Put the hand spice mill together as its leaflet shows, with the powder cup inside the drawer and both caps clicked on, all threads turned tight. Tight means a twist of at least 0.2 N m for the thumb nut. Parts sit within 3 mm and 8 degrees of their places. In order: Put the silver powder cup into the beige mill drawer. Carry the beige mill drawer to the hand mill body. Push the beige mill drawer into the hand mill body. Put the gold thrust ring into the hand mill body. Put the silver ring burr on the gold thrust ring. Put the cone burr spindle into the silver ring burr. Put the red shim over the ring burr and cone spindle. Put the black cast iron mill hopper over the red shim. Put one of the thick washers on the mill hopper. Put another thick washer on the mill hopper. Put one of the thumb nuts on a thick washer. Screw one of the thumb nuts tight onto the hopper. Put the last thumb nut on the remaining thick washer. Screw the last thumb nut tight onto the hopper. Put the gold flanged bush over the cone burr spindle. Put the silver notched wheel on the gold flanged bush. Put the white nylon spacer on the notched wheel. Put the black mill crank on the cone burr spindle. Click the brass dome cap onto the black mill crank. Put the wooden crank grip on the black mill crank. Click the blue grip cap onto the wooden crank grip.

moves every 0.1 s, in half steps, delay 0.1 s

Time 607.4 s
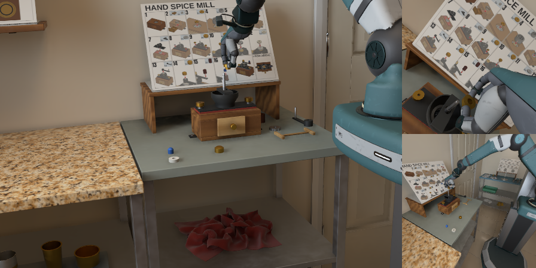C516 R518559621492600497473500596010t518530606i518563608m506545563e564470521

hold
hold
hold
R500508500500500500500
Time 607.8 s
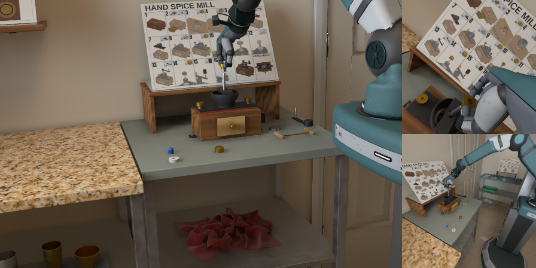C516 R516559621492600497472500596010t518530606i518563608m506545563e564471521

R500516500
R500518500
R500516500
R499520498t499503498i502492496
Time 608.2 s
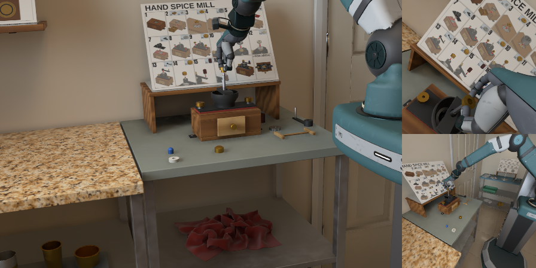C516 R516562621492600497472500596010t518530606i518563608m506545563e563472522

R499526498
R500534500
R502540499
R501534502
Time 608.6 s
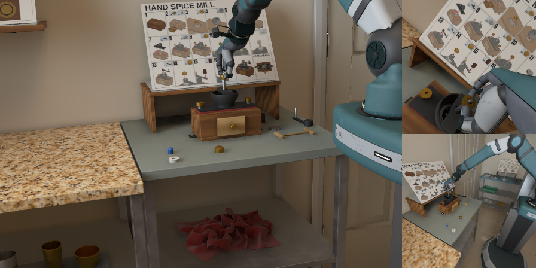C516 R516569621492600497472500596010t517530606i519563608m506545563e562474524

R500524500
R500514500
R500506500
R500504500
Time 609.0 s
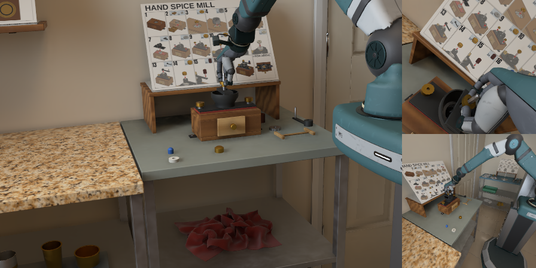C516 R516572621492600497472500596010t517530606i519563608m506545563e562476526

R499502498
R500502497
hold
R503502500
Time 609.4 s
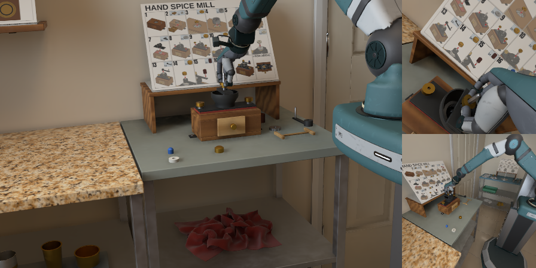C516 R516573621492600497472500596010t517530606i519563608m506545563e562476526

hold
R501502502
hold
hold
R499504498
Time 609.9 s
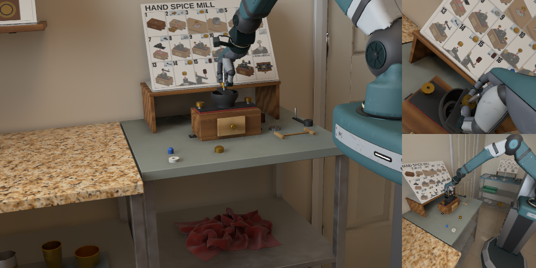C516 R516573621492600497472500596010t517530606i519563608m506545563e562476526

R498508497
hold
hold
R497508500
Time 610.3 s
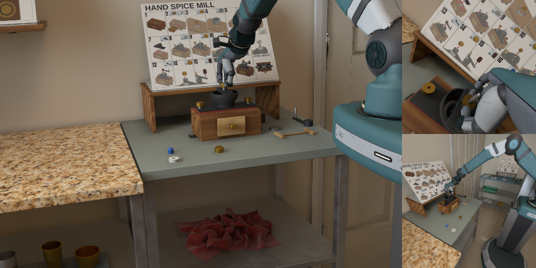C516 R516573621492600498472500596009t517530606i519563607m506545563e562476526

hold
R499506498
R502500499
hold
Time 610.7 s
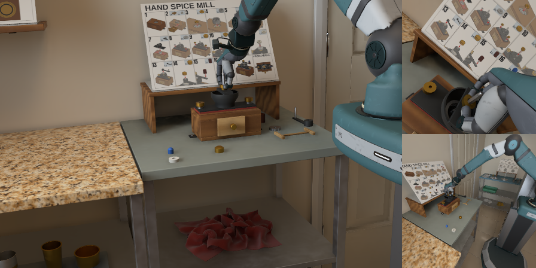C516 R516575621492600497472500596010t517530606i519563608m506545563e562476526

R501500502
R500500503
R498500501
R497500500
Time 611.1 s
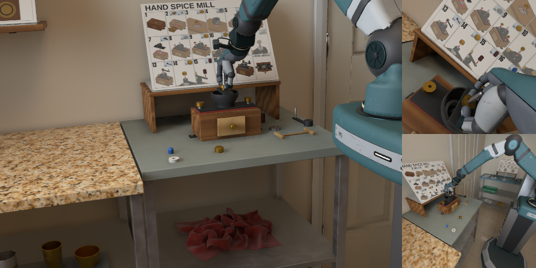C516 R516575621492600497472500596010t517530606i519563608m506545563e562477526

R498500497
R499502496
R502502496
R503502500
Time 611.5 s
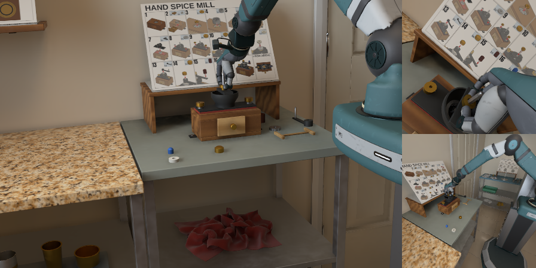C516 R516575620492600497472500596010t517530606i519563608m506545563e561476526

R501504502
hold
hold
R500496500
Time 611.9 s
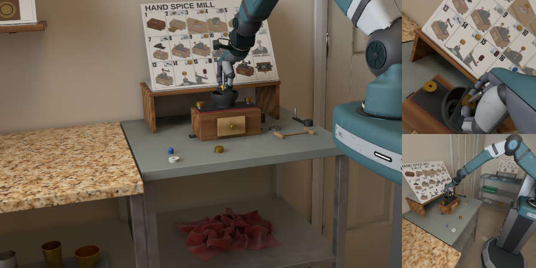C516 R516575621492600497472500596010t517530606i519563608m506545563e561477526

R500490500
R498490501
hold
R500498500
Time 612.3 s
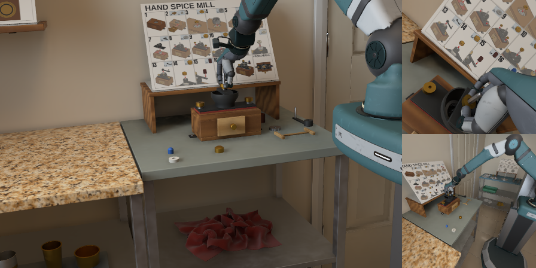C516 R516574621492600497472500596010t517530606i519563608m506545563e562476526

hold
R502500499
R502502499
R502504499
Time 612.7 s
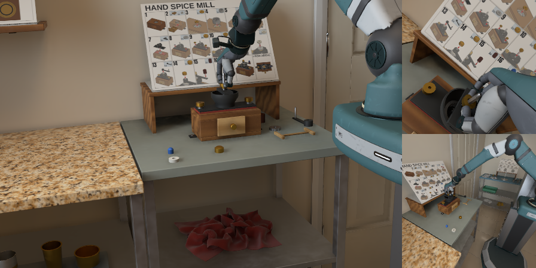C516 R516574621492600497472500596010t517530606i519563608m506545563e562476526

R500504500
hold
Rt501503499
R499500498
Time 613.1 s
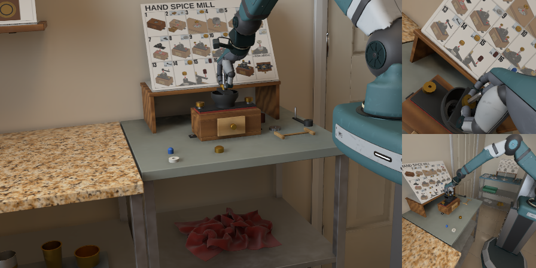C516 R516574621492600497472500596010t517530606i519563608m506545563e562476526

hold
R502502499
hold
R501500502
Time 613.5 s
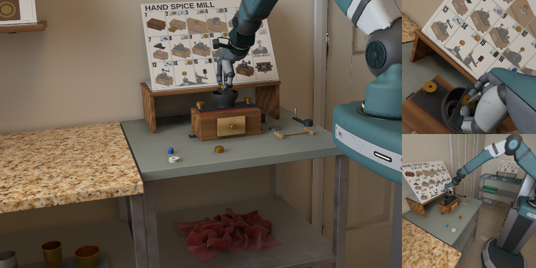C516 R516575621492600497472500596010t518529607i519563608m506545563e562476526

R500500503
R498500501
R497500500
R498500497
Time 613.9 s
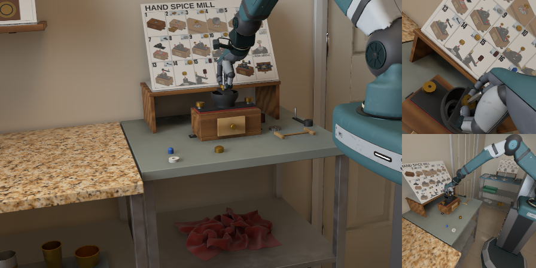C516 R516575621492600497472500596010t518529607i519563608m506545563e562477526

R499502496
R502502496
R504502499
R505502504
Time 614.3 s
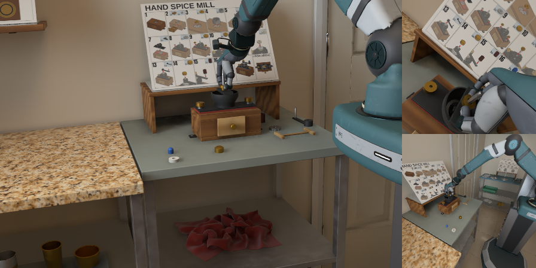C516 R516575620492600497472500596010t518529607i519563608m506545563e562476526

R501502504
R496502505
R496504501
R499506496
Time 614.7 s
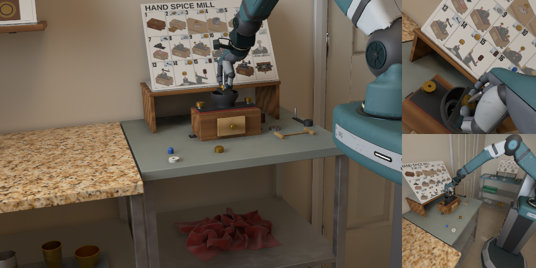C516 R516575621492600497472500596010t518529607i519563608m506545563e561477526

hold
hold
hold
R500496497
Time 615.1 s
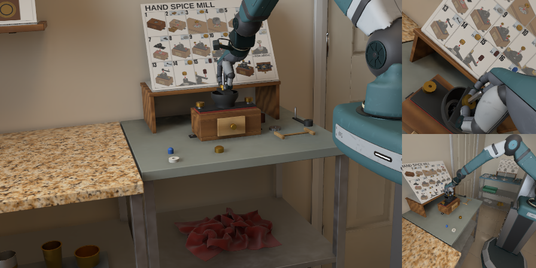C516 R516575621492600497472500596010t518529606i519563607m506545563e562477526

R500490497
R500492500
R500494500t499505497i500493497
hold
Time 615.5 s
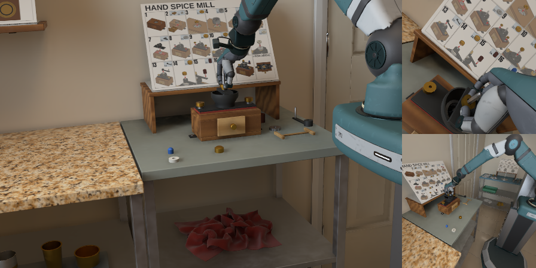C516 R516574621492600497472500596010t518529607i519563607m506545563e562476526

hold
R502500499
R503502500
R501502502
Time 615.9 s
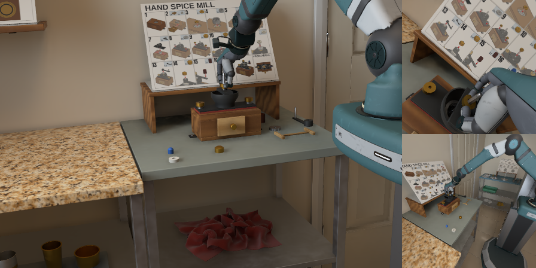C516 R516574621492600497472500596010t517529607i518563607m506545563e562476526

R498500501
hold
R499500498
R500500497
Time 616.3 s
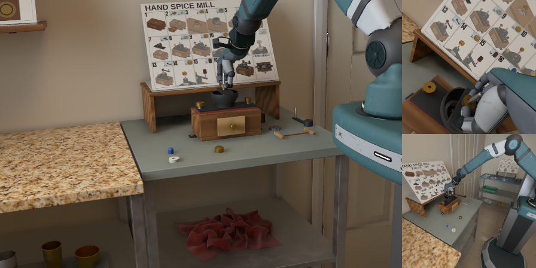C516 R516574621492600497472500596010t517529607i518563608m506545563e562476526

hold
R503500500
hold
R500502503
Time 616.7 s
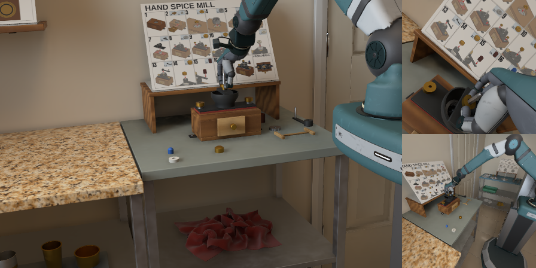C516 R516574621492600497472500596010t517529607i518563607m506545563e562476526

hold
R497500500
R498500497
R499500496
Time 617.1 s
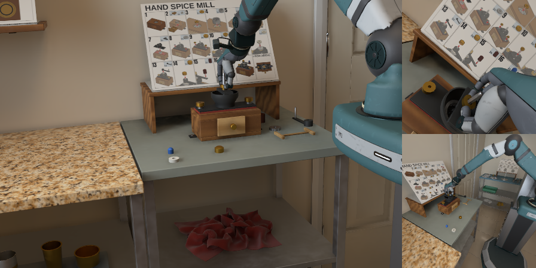C516 R516574621492600497472500596010t517529607i518563608m506545563e562476526

R502500496
R504500499
R505500504
R499500506
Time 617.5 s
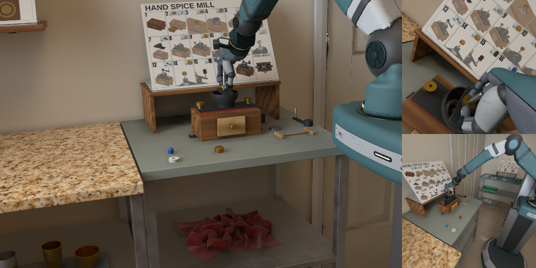C516 R517575620492600497472500596010t517529607i518563608m506545563e562476526

R495500503
R494500499
R497500495
R503500493
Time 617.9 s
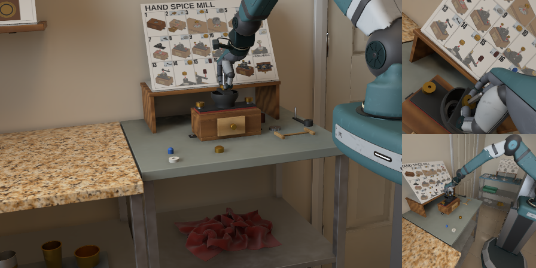C516 R516575621492600497472500596010t517529607i518563608m506545563e561477526

R505502494
R503504498
R500504500
R500504500
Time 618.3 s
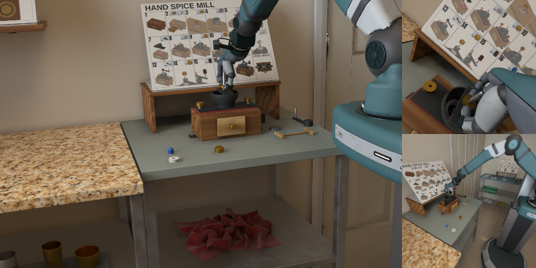C516 R516575621492600497472500596010t517530606i518564608m506545563e562477526

hold
hold
hold
Rt500502499i500496499
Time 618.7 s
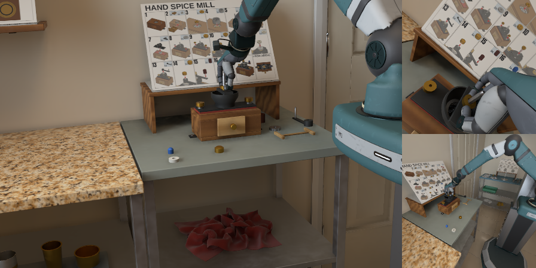C516 R516575621492600497472500596010t517530606i518564608m506545563e562477526

Rt500499500i500499500
Rt500498500i500502500
Rt500495501i500504499
Rt499493501i499507499m500499503
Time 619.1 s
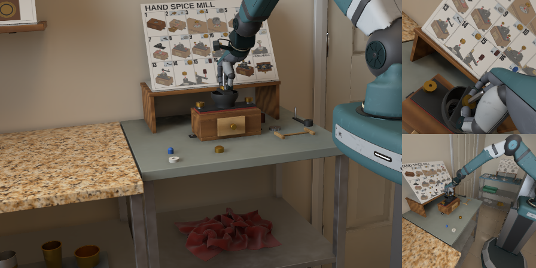C516 R516575621492600497472500596012t517528606i517566608m506545563e562477526

Rm500499506
Rt500497499
Ri500501500m500500506
Rm500500505
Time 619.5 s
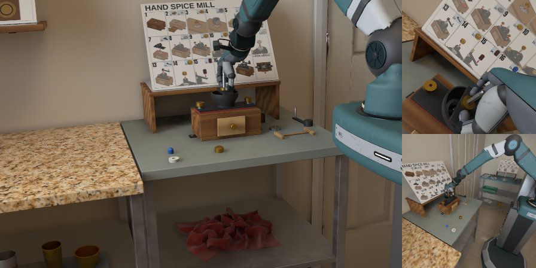C516 R516575621492600497472500596021t516522607i517572607m506544568e562477526

Rm500499505
hold
hold
R519484506500502500500t499494501i499505500
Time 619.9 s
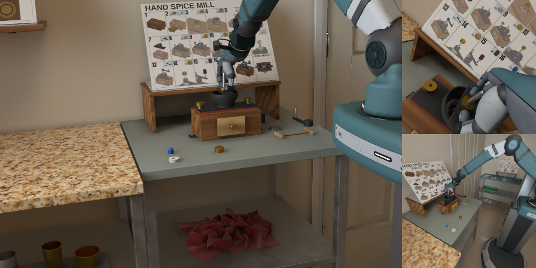C516 R516575621492600497472500596021t517522606i517572607m506543574e562477526

R541474513502506499500
R565490513502506496500
R580520510501502492500t500499500i500502500
R586540508503502490500
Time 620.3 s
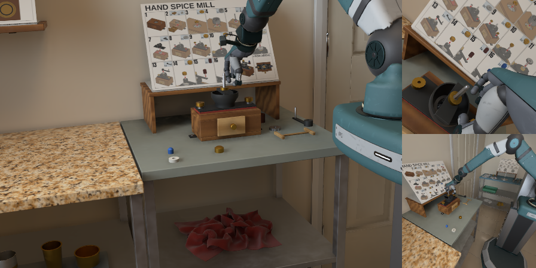C516 R524573623493600498475500597028t516516607i516577607m506543574e565475526

R586548508503502490500
R582556506501500492500
R575566506501500492500
R564576504501500492500
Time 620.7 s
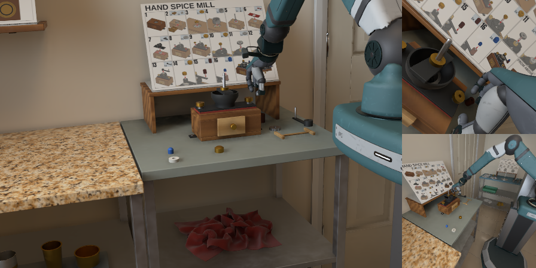C516 R542582624499600500475500597029t516516607i516577607m506543574e571476529

R552578505501502494500
R538564502
R528546502500500497500
R520532501
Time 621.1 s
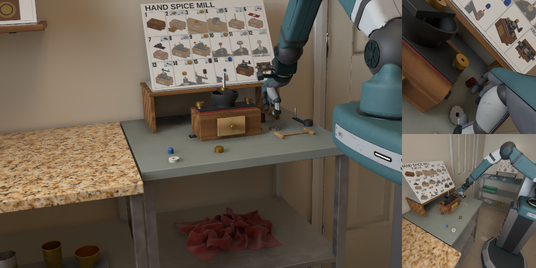C516 R553599625504600500476500597029t516516607i516577607m506543574e574485536

R513524501502500499500
R507514500
hold
hold
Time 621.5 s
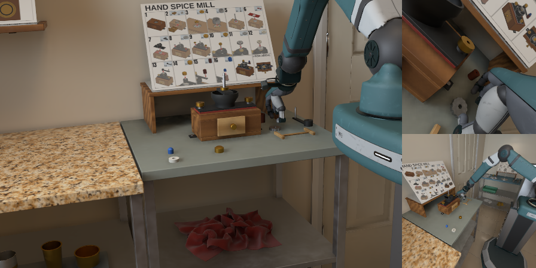C516 R555603625505600501476500597029t516516607i516577607m506543574e574487537

hold
R500510500500496497500
R500520500501492494500
R500528500501492494500
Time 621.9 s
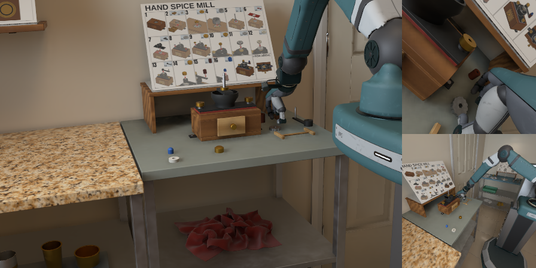C516 R556605625507600502473500596029t516516607i516577607m506543574e574488538

R500528500501494494500
R500522500500496497500
R500518500502498499500
hold
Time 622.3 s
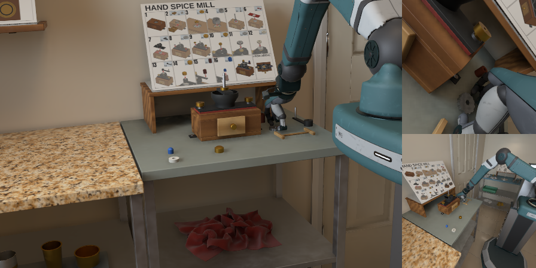C516 R556610625509600502470500596029t516516607i516577607m506543574e574491540

hold
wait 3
Rt500506499i500495500
hold
Rt501505500
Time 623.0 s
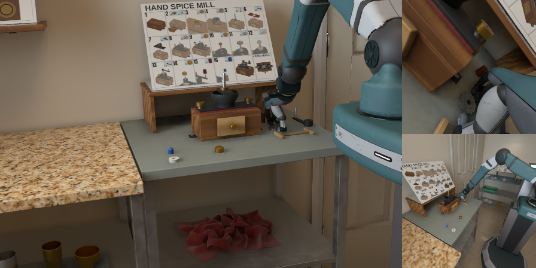C516 R556610625509600503470500595025t516519606i516575607m506543574e574491540

Ri501495500
Rt500498500
Ri500499500
Rt500501499i500499499m500500499
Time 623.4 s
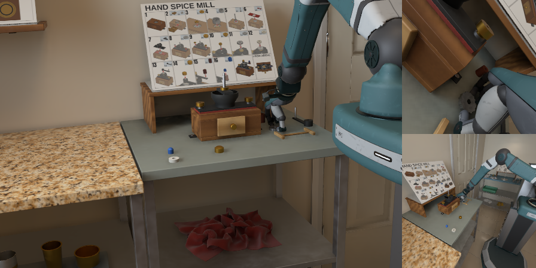C516 R556610625509600503470500595022t516520607i517571607m506543574e574491540

Rt500505499i500498499m500500497
Ri500497499
Rt501506499i501495499m500500497
Rm500500497
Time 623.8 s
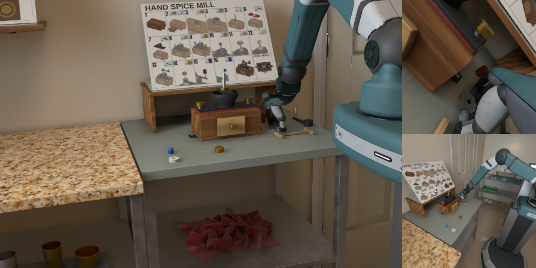C516 R556610625509600503470500595020t516522606i517571607m506543571e574491540

Ri501495499m500500497
Rm500500497
R496486498500498500500i500494499m500500497
R489462498m500500497
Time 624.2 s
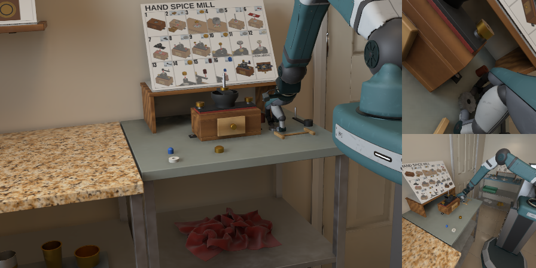C516 R556610625509600503470500595019t517523606i517570607m506543567e574491540

R479434498500496500500
R469414497500494500500m500501497
R461404496500492500500
R455404495500492500500
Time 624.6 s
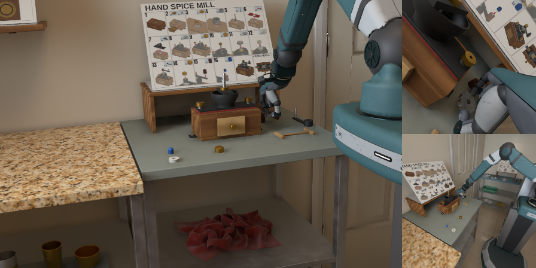C516 R550593625509600504466500594020t517523606i517570607m506544564e572481533

R448406495498492501500
R439410494497490500500
R432418494499488498500
R424424492500488500500
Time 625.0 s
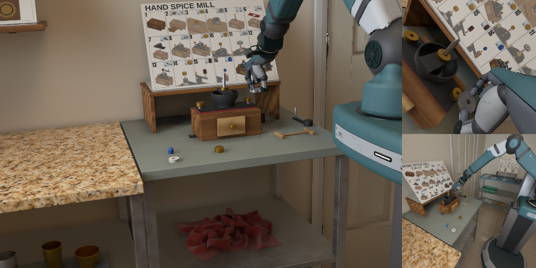C516 R538574623509600504459500591020t517523606i517570607m506544563e569473526

R421428492500488500500
R425432491500488500500
R437444493500490500500
R452460494500492500500
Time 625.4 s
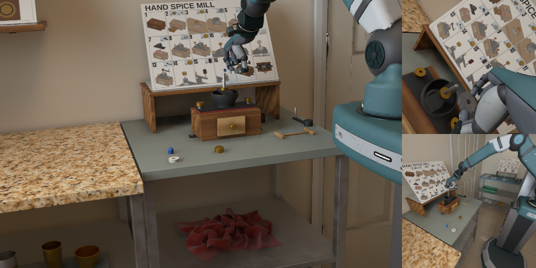C516 R523560622509600504452500588020t517523606i517570607m506544563e565470522

R465478495
R473490497500496500500
R482496498
R489498498
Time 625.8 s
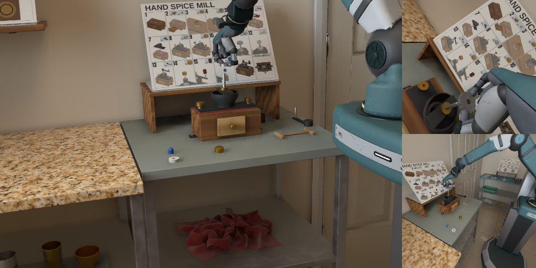C516 R517557621509600505449500586020t517523606i517570607m506544563e563471521

hold
hold
R500500500
R500500500500504503500
R503498500498508504500
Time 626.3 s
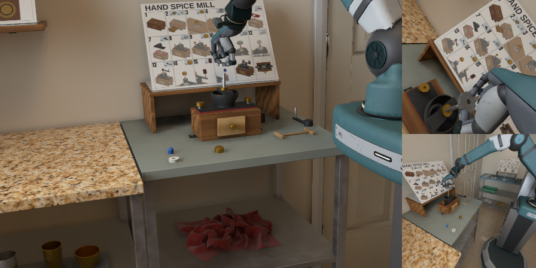C516 R517557621508600505449500586020t517523606i517570607m506544563e563471521

R503500500497510507500
R503506500496512508500
R503516500496510505500
R503524500
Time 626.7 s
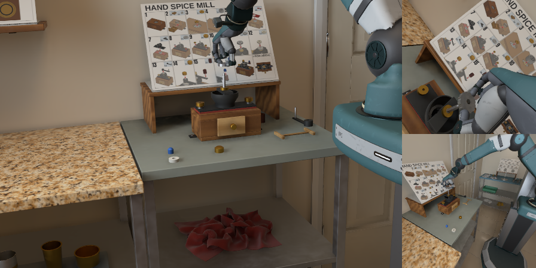C516 R517558621504600502455500589020t517523606i517570607m506544563e563471521

R500526500
R500520500
R499514498
R499512498
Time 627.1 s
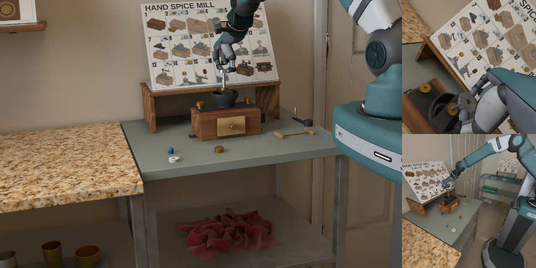C516 R517563621503600501457500590020t517523606i517570607m506544563e563473523

R499510498498506504500
R500508500496518512500
R502504499494528519500
R502502499493530522500
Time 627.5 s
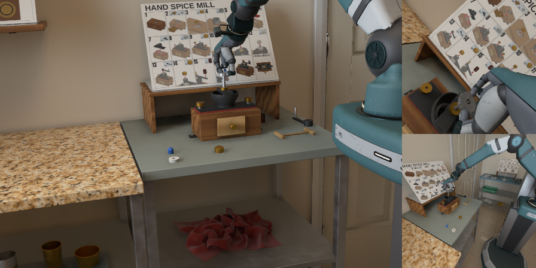C516 R517565621497600499464500593020t517523606i517570607m506544563e563473523

R502500499493530522500
R502500499495530521500
R502502499496530522500
R502502499499528523500
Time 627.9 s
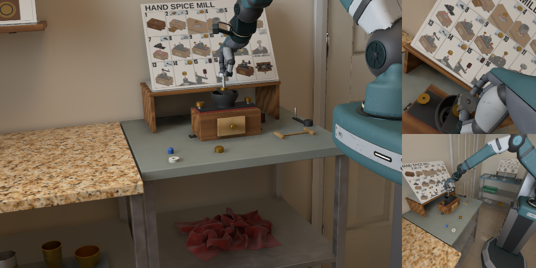C516 R516565621481598497486500599020t517523606i517570607m506544563e564472523

R502504499498522518500
R502504499
R500506500
R500504500500500500500
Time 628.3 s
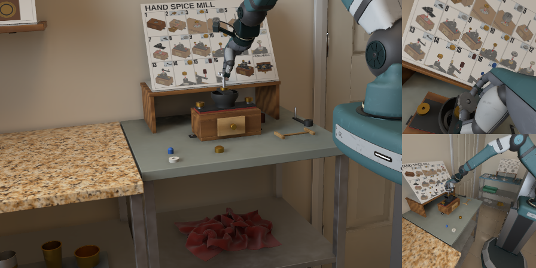C516 R516565621471596499498500600020t517523606i517570607m506544563e564471522

hold
Rt499505499i501494498m500501499
hold
R498504501502494496500
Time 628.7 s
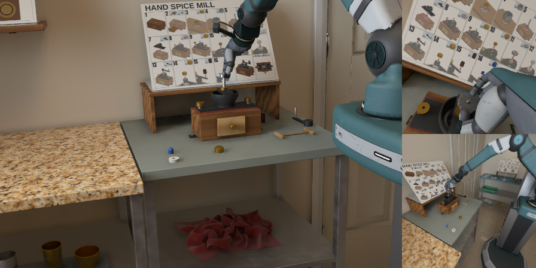C516 R516566621471596499499500600020t517523607i517570607m506545563e564471522

R498512501502486489500
R497518500500480483500
R497522500502476482500
R498520501503476480500
